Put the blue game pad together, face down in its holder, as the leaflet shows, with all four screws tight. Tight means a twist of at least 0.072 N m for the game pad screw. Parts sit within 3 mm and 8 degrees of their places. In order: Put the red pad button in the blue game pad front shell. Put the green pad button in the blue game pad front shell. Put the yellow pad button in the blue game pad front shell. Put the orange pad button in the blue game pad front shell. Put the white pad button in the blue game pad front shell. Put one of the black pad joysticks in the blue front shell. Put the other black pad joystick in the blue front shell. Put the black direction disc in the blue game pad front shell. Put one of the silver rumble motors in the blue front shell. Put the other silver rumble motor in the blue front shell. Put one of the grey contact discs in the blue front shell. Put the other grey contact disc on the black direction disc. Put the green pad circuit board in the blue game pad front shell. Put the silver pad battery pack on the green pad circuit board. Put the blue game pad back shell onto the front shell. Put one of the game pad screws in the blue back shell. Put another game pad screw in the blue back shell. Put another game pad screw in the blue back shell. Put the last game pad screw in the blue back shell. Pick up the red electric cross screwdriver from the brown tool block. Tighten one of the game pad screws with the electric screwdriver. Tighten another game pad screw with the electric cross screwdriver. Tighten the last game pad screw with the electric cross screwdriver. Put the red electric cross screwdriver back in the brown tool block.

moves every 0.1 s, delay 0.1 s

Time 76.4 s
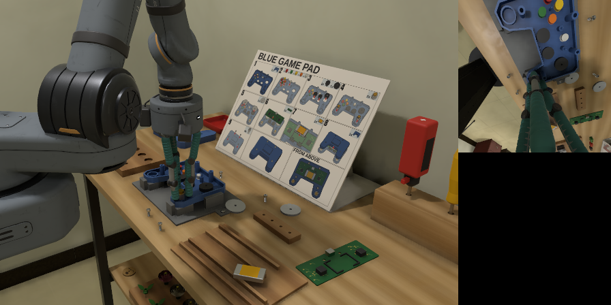C524 R476613445500600499553501585019e468486421

hold
hold
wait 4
R500501500500500500510
R500501500500500500504
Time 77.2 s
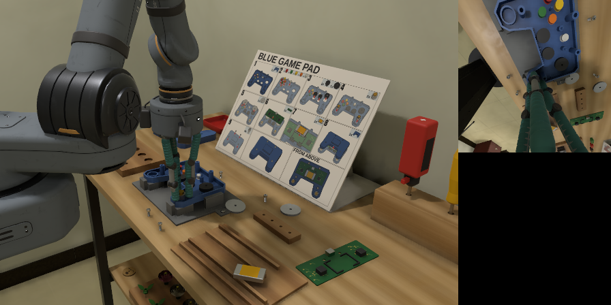C524 R476613445500600500553500585019e468486420

hold
hold
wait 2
R500489500
R497479502500500500528
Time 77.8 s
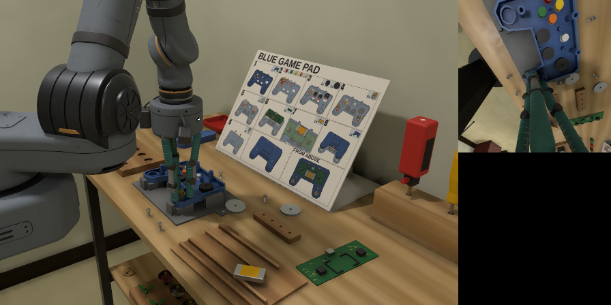C524 R476613445500600500553500585023e468485419

R484478514500501500500
R470484527499502500500
R462491536499503500500
R459496538500503500500
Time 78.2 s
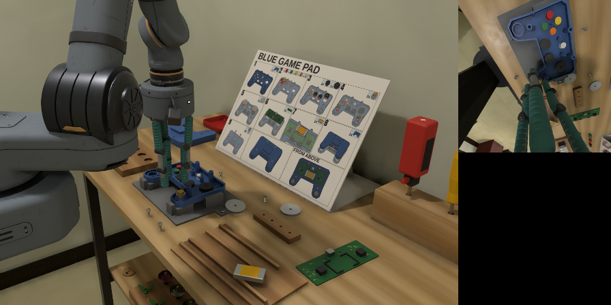C524 R468605453500600499555500584043e461482421

R459499538500503500500
R458499538500503501500
R458500538501503501500
R459500538501503501500e479509526
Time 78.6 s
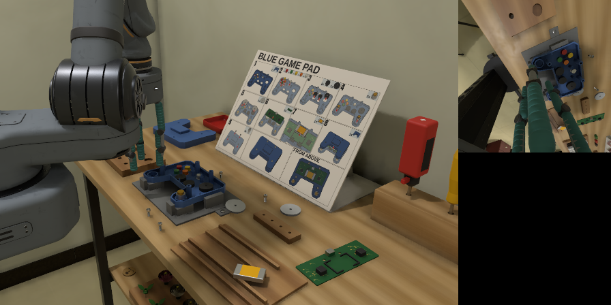C524 R453604467501600499558501581051e454483431

R459500538501503501500e479513526
R459500538501503501500
R459499538501503500500
R459499538501503500500
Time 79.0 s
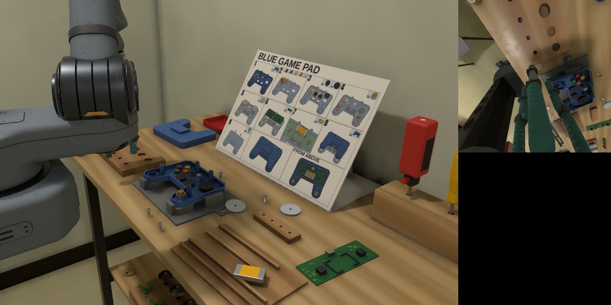C524 R435604484500600499562500578051e444488443

R459500538501503501500
R459500538501503501500
R459501539501503500500
R459502538501503500500
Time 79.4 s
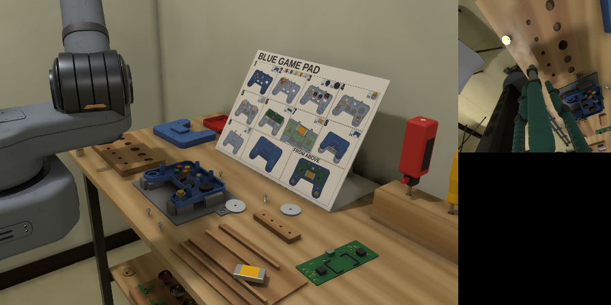C524 R418604500500600499566501575051e433494456

R462507535501502500500
R468511530501502500500
R482516518
R494517507
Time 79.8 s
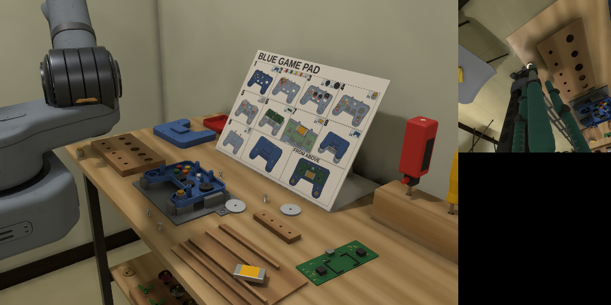C524 R402607515500600499569500573051e421502469

R501511501
R501504500
hold
hold
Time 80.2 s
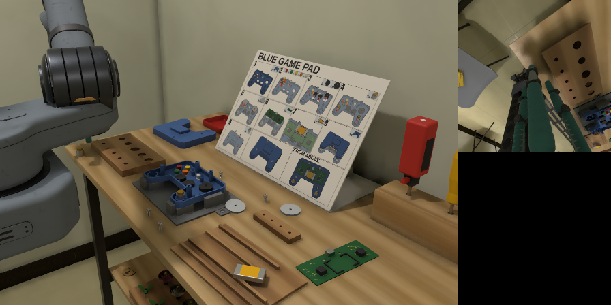C524 R400612517500600500569500572051e419505471

hold
hold
hold
R501505500500501500479
R502510500
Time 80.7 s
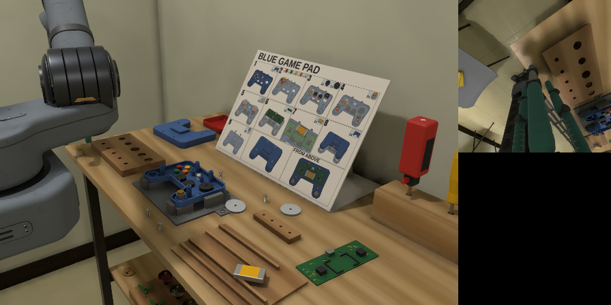C524 R400612517500600500569500572051e419505471

R502514501500501500500
R501516501
R500514501
R500510500
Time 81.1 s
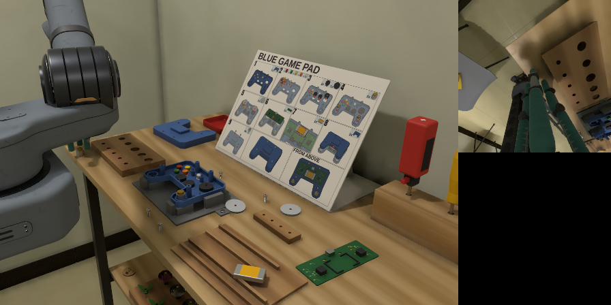C524 R401618517500600500570500571030e419508473

R500506500500501500500
R500503500500501500484
hold
hold
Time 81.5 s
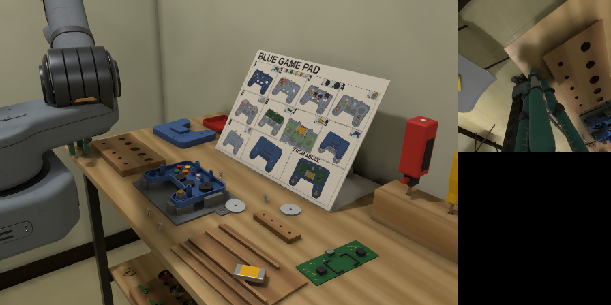C524 R401620517500600500571500571027e419510473

R500500500500499500500
hold
hold
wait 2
R500488500
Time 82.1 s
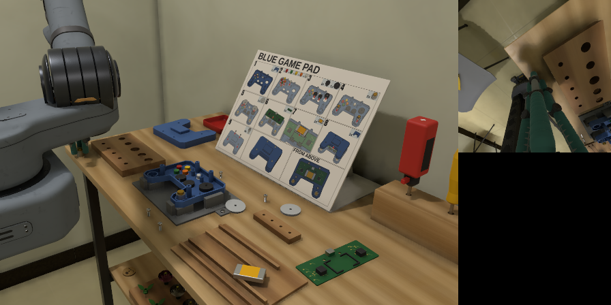C524 R401620517500600500570500571018e419510474

R502475499
R509465492500502500500
R519463484500503500500
R530471476500504500500
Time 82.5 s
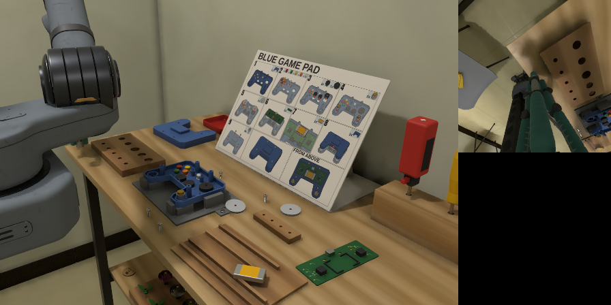C524 R403609515500600501571499570018e423501467

R538483470499504500500
R541493468498504500500
R542498467498504500500
R542500466499504500500
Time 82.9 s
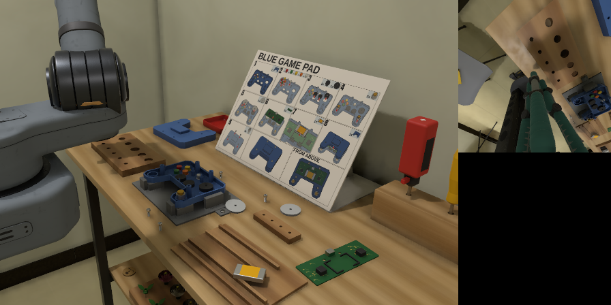C524 R419602503500600501575500566018e435492455

R542500466499504500500
R542500467499505500500
R543501467499505499500
R542502467499504499500
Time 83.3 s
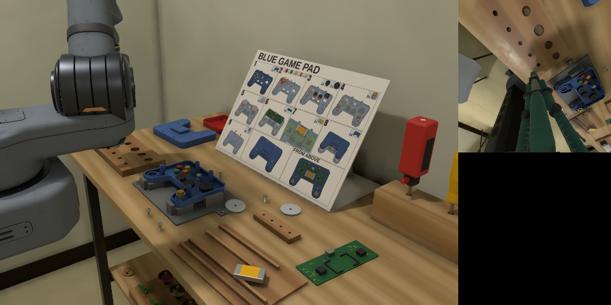C524 R435602490499600501579500562018e444488446

R541503467499504500500
R538506470499504500500
R532511475499503499500
R519515486499502499500
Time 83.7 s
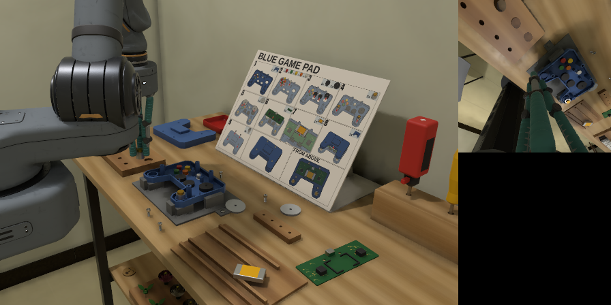C524 R452604476499600500582500557018e453485436

R507516495
R501511500
hold
hold
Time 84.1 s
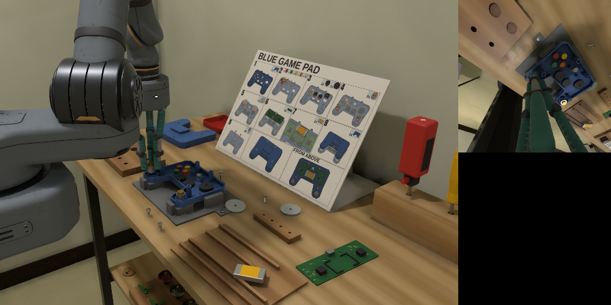C524 R457610472500600499583501555018e456488438

hold
hold
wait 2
R500502501
R501504502
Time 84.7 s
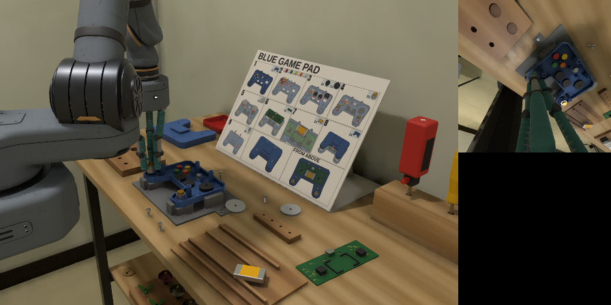C524 R457610472500600499583500555018e456488438

R501506501e501504501
R501507500501500500500e501505501
R500507499e501505500
R500506500e501504501
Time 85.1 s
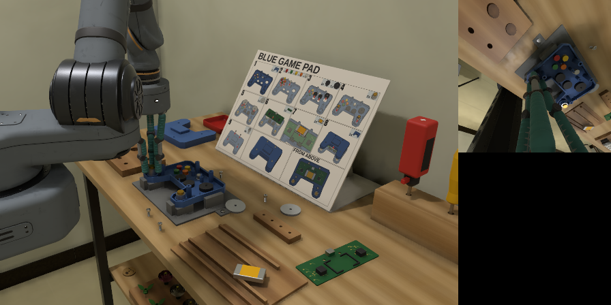C524 R457613473500600500583500555018e456490439

Re500501503
hold
hold
hold
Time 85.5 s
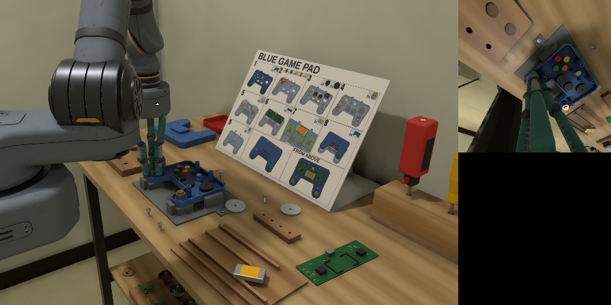C524 R457613473500600500583500555018e456490439

hold
hold
hold
R500502500500500500510
R500502500500500500505
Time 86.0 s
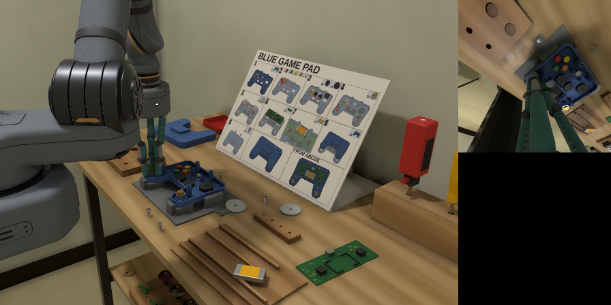C524 R457613473500600500583500555018e456490439

hold
hold
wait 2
R500495500
R500488500
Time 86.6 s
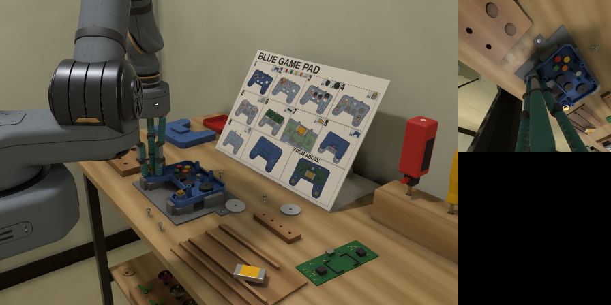C524 R457613473500600500583500555023e456490439

R500480499
R500476499
R500479500
R500486500
